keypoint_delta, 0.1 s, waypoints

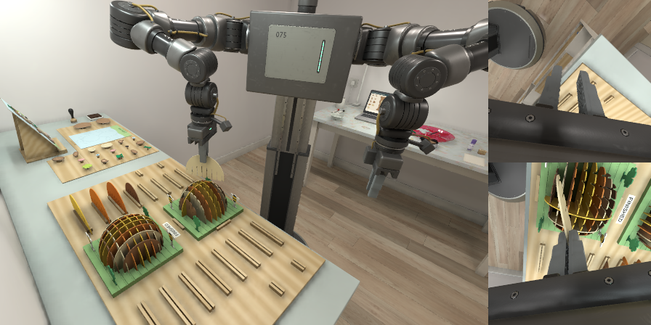R -110 401 709, 0 100 0, -29 0 -96, 1. L 353 371 529, 0 100 0, -29 0 -96, 22. Base. Camera 613, 3 50 87, 100 -5 0

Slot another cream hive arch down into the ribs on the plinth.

R500499502498501495500501503 L501500500497499501498499501 B500500589
